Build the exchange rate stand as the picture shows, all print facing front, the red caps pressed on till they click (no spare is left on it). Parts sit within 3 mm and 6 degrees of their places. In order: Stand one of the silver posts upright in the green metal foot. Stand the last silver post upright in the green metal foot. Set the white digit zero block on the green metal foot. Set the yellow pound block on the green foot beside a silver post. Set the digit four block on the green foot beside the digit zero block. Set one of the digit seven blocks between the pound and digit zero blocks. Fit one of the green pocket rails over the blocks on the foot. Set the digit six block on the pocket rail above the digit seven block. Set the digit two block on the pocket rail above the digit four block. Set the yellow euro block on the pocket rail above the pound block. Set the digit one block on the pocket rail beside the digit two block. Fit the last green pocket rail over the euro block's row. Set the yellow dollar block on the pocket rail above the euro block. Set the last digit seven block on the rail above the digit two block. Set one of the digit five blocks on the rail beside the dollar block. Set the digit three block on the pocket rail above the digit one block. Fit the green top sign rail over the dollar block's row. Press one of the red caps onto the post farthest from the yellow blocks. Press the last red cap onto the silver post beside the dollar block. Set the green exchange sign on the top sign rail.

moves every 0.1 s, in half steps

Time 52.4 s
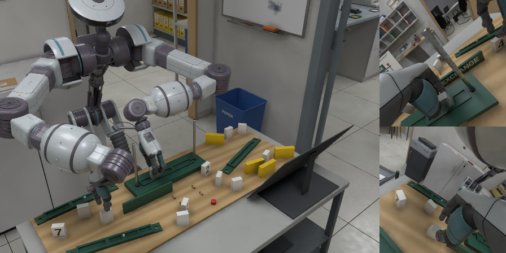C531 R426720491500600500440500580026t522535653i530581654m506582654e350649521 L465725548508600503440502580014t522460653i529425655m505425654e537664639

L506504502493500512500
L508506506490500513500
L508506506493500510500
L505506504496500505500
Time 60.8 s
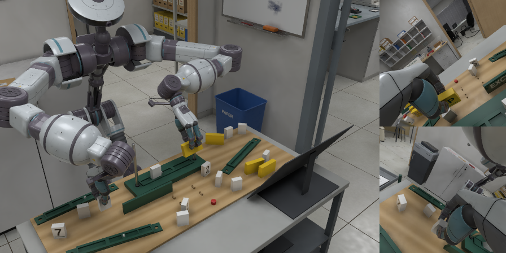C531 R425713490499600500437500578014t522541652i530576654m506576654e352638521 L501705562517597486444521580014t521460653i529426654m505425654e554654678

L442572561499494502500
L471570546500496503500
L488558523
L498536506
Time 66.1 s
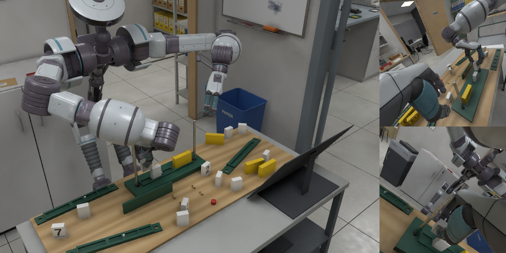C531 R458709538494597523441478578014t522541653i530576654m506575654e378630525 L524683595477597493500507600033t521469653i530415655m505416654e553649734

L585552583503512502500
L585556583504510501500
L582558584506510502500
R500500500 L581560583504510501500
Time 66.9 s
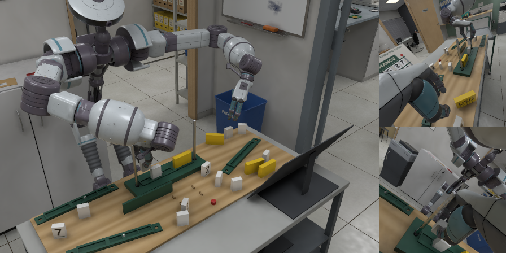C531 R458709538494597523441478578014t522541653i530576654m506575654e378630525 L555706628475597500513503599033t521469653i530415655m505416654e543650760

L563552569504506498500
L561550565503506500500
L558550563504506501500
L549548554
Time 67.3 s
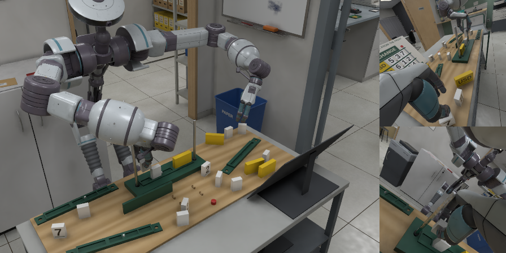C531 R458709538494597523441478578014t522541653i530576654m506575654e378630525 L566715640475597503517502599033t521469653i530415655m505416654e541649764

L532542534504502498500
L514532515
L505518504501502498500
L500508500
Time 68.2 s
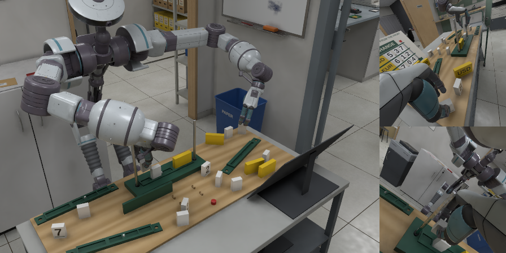C531 R458709538494597523441478577014t522541653i530576654m506575654e378630525 L570722645476597504518500598033t521469653i530415655m505416654e540650765

R500552500500494503500e522526501 L498550503500490500500
R501554498500492503500t501519493i500486494e523526502 L500542500t500498500i500501500m501501500
R500546500e519522502 L500530500t500495500i500505500m501505500
R500532500 L500516500
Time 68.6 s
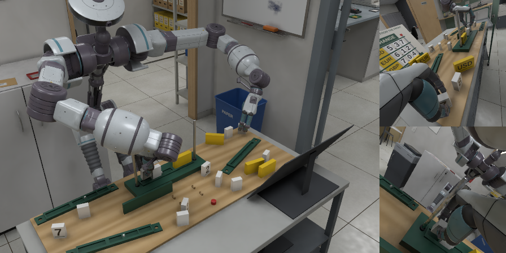C531 R458720538491597524438476574014t521540653i530575654m506575654e382636525 L570732645476597503513500599030t521467653i530417655m506417654e540651765

R500516497 Lt500496500i500505500m500504500
R498512499 Lt500497500i500505500m500504500
R501508498 Lt500497500i500505500m500504500
R504502495 Lt500497500i500505500m500505500
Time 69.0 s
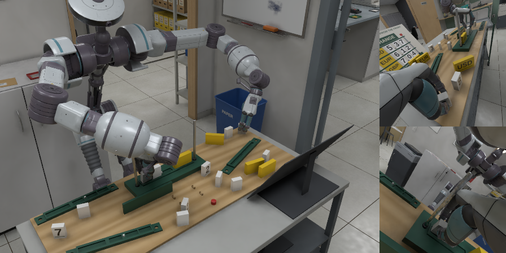C531 R458722538491597523438476574014t521540652i530575653m506575654e383638525 L570732645476597503513500599020t522463653i530423655m506422654e540651765

R501500498494498495500 Lt500501500i500505500m500505500
R498500503487498490500 Lt500496499i500503499m500501499
R490498510481500486500e462468494 Lt501487496i499507497m500502498
R488500513480500483500e455466494 L500498500t502477493i499511495m500504497
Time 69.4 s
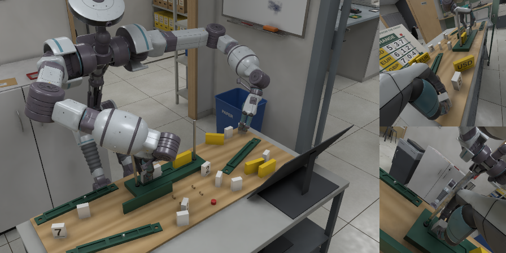C531 R458723538496599516436485576014t521540652i530575653m506575654e379635524 L570732645476597503513500599016t522462653i530426654m506425654e540651765

R487498510482500484500 L500484500t502477493i499513495m500506498
R488502506487500490500 L500466500i500514495
R496500505490500500500 L500444500m500507497
R502504507490500510500 L500432500
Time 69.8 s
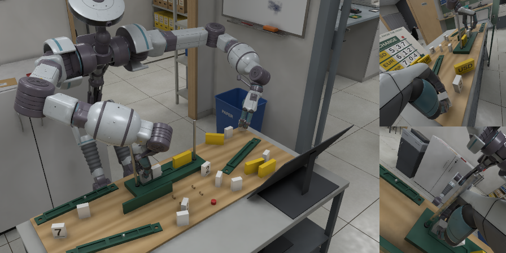C531 R456723539503600505435498576014t521540652i530575653m506575654e374631524 L570726645476597503512500599015t522460653i530426654m506424654e540650766

R508506506492500511500 L500438500
R508506506493500510500 L500452500
L500474500
hold
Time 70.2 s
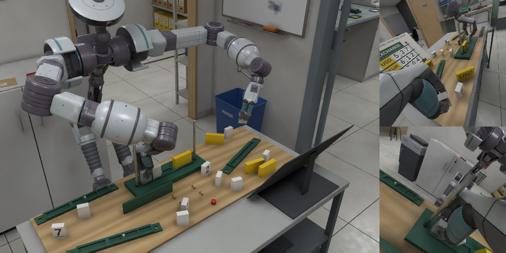C531 R457724540496600500436498576014t521540652i530575653m506575654e379630525 L570716645476597503513500599015t522460653i530426654m506425654e539648768

R500502500t502521494i499487496 L500500500
hold
hold
Rt501511497i500493498m500496499 L488492479499496502500
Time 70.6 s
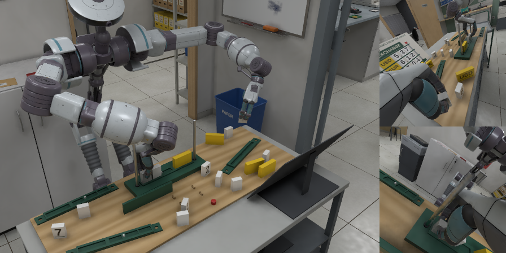C531 R457724540496600500436498576014t522541653i529576654m506575654e379630525 L570716645476597503513500599015t522460653i530426654m506425654e539648768

R500500500t500501500i500499500m500499500 L473484452498492503500
Rt500499500i501500500m500500499 L456474422496488505500
Ri500500499m500501499 L446466402495484504500
Rt500500499i500501499 L438462389495482504500
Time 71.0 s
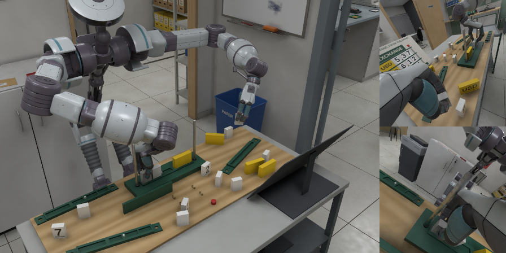C531 R457724540496600500436498576018t522538653i530577654m506576654e379630525 L562711631473596499505502600015t522460653i530426654m506425654e542650763

R500496500t500499499m500501500 L436462385494482505500e528514446
R500476500t500496499i500504500m500505500e500480503 L436460385494482505500
R505452496500502500500t500497500 L436458385493482502500
R531436476500506503500t500495501i500506501m500507501 L432462387493484502500
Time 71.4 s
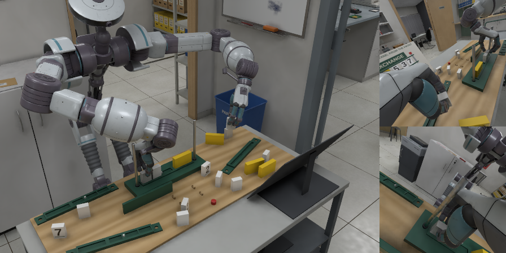C531 R458719540496600500436498577024t522535652i530580653m506580654e378627525 L549703608471595492492505600014t522460653i530426654m506425654e548654750

R554434451505510504500m500504501e545488514 L431462386492484501500
R558448416505514504500t500494501i500507501m500506501e554496515 L431466386492484501500
R537466390505516504500t500492500i500509500m500507500e542508511 L428470386493482500500
R494492378503516502500t500492500i500508500m500507500e513522500 L420474390494482498500
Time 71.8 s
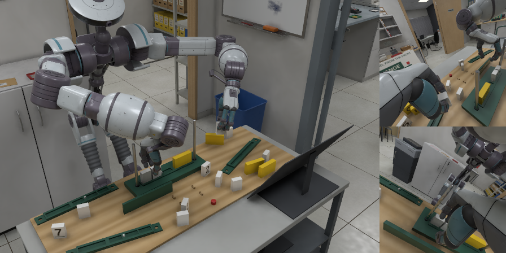C531 R467708525494600504443493582038t521529653i530588655m506587655e387626527 L535696585471594485481509598014t522460653i530426654m506425654e553657732

R455506376502514501500i500504500m500505500e484526491 L412472394495482496500
R427520381500514500500e465522486 L401482401495480494500
R418528389498512499500e456524485 L391494411494478491500
R415534394497510498500e454524485 L382510427496474489500
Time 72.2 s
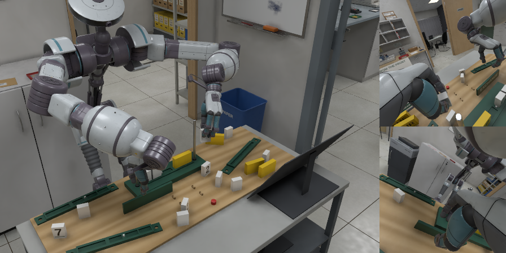C531 R455711501494600507451491587048t521524653i530592654m506592655e382631525 L516693564476595479468513594014t522460653i530426654m506425654e556659710

R418538396497510498500e458528489 L376524445497472488500
R421538391494510498500e476526492 L374538468498470483500
R429542392494510498500e494536495 L377548488499470482500
R455542396492510497500e523544502 L386552505500470483500
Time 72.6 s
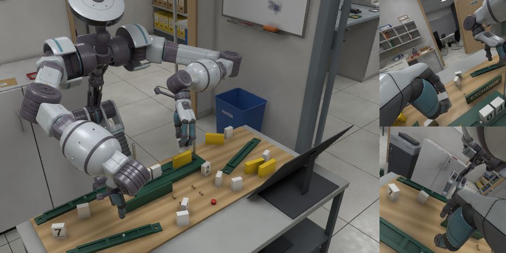C531 R439718480497600505457494590048t521524653i530592654m506592655e377638524 L492699556490596474451518586014t522460653i530426654m506425654e554666686

R484542408491510496500 L400554513501474486500
R501548441 L430554513501482488500
R504550475 L461546508502490494500
R504536495 L485530506502494497500
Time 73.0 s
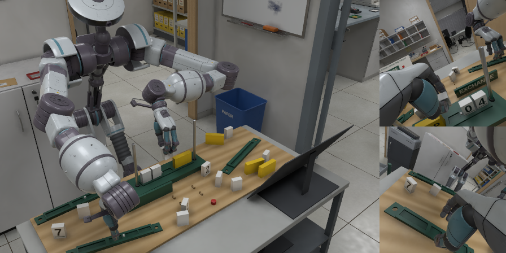C531 R437727467499600503461497592048t521524653i530592654m506592655e386648525 L477709558500596473442522578014t522460653i530426654m506425654e549674670

R498516499 L495514504
R500504500 L499504502501500498500
hold
hold
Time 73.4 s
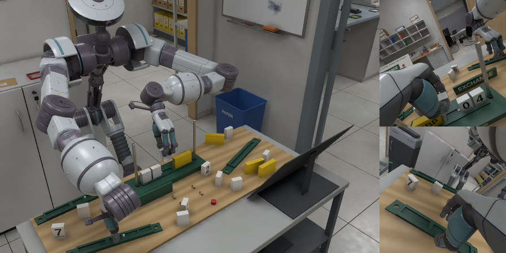C531 R437729467499600502461498592048t521524653i530592654m506592655e387650526 L476711559501597474441522578014t522460653i530426654m506425654e548675669

R500500500
hold
L500500500
hold
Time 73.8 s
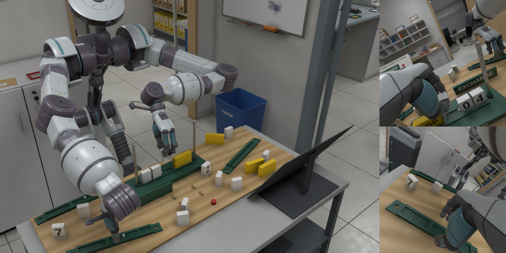C531 R437730467498600501461498592048t521524653i530592654m506592655e386649526 L477711559501597474441522578014t522460653i530426654m506425654e548675669

hold
L501516498500498500500e498506499
L500534497498496499500e497514498
L500552497e494524501
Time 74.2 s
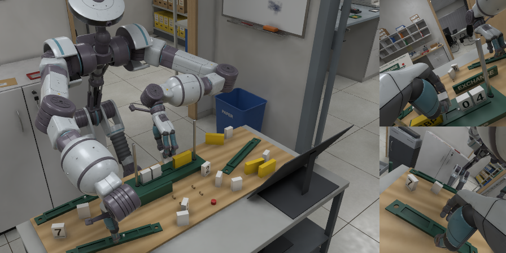C531 R437730467499600501461498592048t521524653i530592654m506592655e386649526 L477713558502597474440522577014t522460653i530426654m506425654e548676668

L498554499e494528505
L500544500e495524506
R500500500 L500530500e496516505
L500520500e498510503
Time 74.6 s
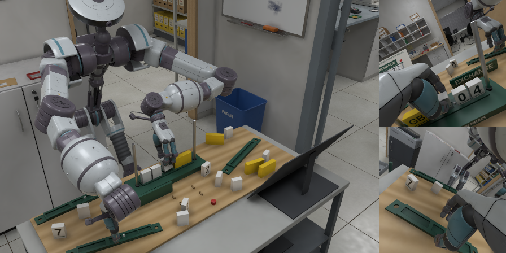C531 R437730467498600501461498592048t521524653i530592654m506592655e386649525 L477723558502596474440522577014t522460653i530426654m506425654e547681669

L500512500e498506503
L498506503e499504502
L496502505500498503500e499502502
L498502503506498505500e501496496
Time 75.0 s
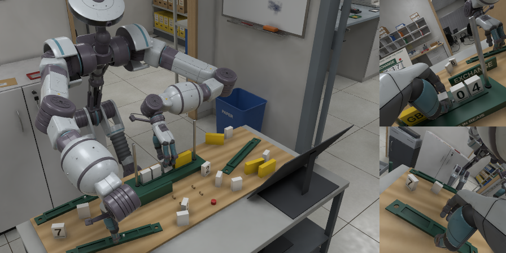C531 R437730467498600501461498592048t521524653i530592654m506592655e386650526 L476725559502596474439522576014t522460653i530426654m506425654e547682670

L502500497511500508500
L507502490518502513500
L508502486522500517500
L506500485519500514500
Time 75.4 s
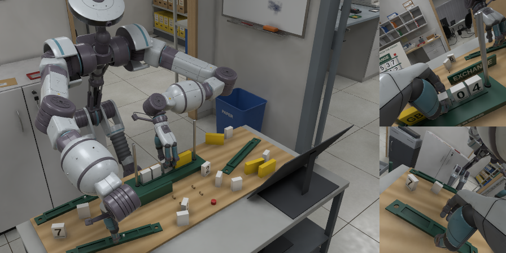C531 R437730467498600501461498592048t521524653i530592654m506592655e386649526 L477725558494599485438509578015t522460653i530426654m506425654e547680668

L502500487513500512500
L504502495502500511500
L506502502493500512500
L507506508490500513500
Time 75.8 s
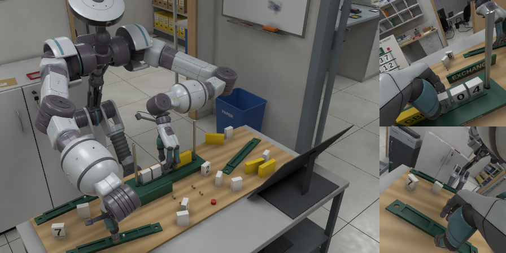C531 R437730467499600501461498592048t521524653i530592654m506592655e386649526 L477726556486598488438500578014t521460653i530426654m506425653e547680670

L507506508493500510500e508504533
hold
hold
L500502500499500502500
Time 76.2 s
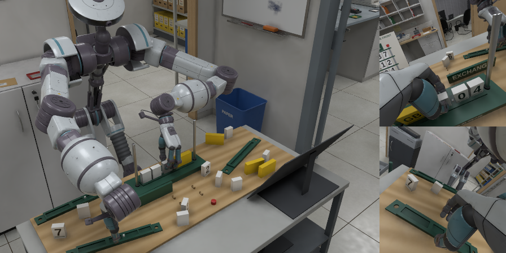C531 R437729467499600501461498592048t521524653i530592654m506592655e386649526 L478726557482597485438500578015t522460653i530426654m506425654e548681674

hold
hold
hold
R500516500 L501500498t500489497i500507498m500503499
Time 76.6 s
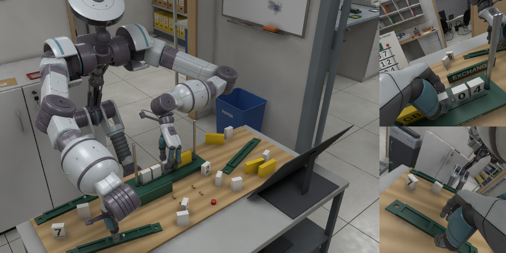C531 R437730467499600501461498592048t521524653i530592654m506592655e386649526 L478726557481597485438500578015t522460653i530426654m506425654e548681674

R500534500498500499500 Lt499500500i500501500m500501500
R502542501 Lt500501500i500499500m500499500
R500534500t500503500i500499500m500498500
R500522500t500507500i500495500m500494500 L500500500t500500499i500499500m500499500
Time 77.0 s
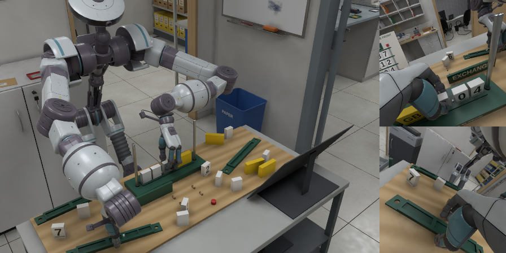C531 R437736467499600501461499592047t521524653i530592654m506592655e387654526 L478726557481597485438500578018t521462653i530424654m506423654e548681674

R500512500t500510500i500492500m500491500 L500496500t500501500i500499500m500499500
Rt500505500i500490500m500495500 L500474500t500504500i500495500m500495500
Rt500505500i500495500m500499500 L506452499501500498500t500502500i500496500m500497500
Rt500504499i500500499m500499499 L538434496506502495500t500502500i500496500m500497500e514450498
